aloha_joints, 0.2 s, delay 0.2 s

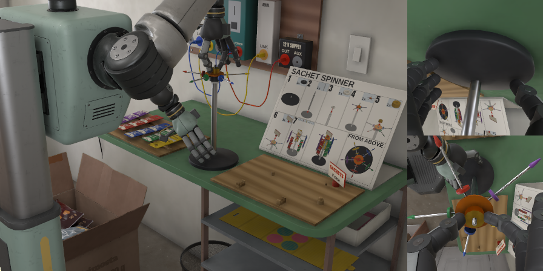R joints 130 3 -117 82 -73 42 166, 547 -4 311, 0 -2 -100, 100 -2 0, 22, tips 0 -21 145, 23 84 143, 0 18 145, -23 81 144. L joints 82 38 -110 112 -29 -24 16, 528 12 37, 37 -49 -79, 71 70 -11, 95, tips 0 57 145, 23 -55 146, 0 -55 147, -23 -55 147. Torso joints 740. Base. Camera -553 -1020 682, 67 65 -37, 70 -72 0
[1.435, 0.664, -1.923, 1.962, -0.512, -0.415, 0.273, 0.75, 0.000, 0.057, 0.145, 0.023, -0.055, 0.146, 0.000, -0.055, 0.147, -0.023, -0.055, 0.147, 2.261, 0.048, -2.045, 1.426, -1.280, 0.731, 2.901, 0.18, 0.000, -0.021, 0.145, 0.023, 0.084, 0.143, 0.000, 0.018, 0.145, -0.023, 0.081, 0.144, 0.740, 0.000, 0.000, 0.000]

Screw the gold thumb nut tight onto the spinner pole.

[1.425, 0.668, -1.925, 1.947, -0.509, -0.386, 0.275, 0.75, 0.000, 0.057, 0.145, 0.023, -0.055, 0.146, 0.000, -0.056, 0.147, -0.023, -0.056, 0.147, 2.325, 0.023, -2.145, 1.459, -1.143, 0.795, 2.359, 0.20, 0.000, -0.023, 0.145, 0.023, 0.083, 0.144, 0.000, 0.020, 0.145, -0.023, 0.081, 0.144, 0.740, 0.000, 0.000, 0.000]
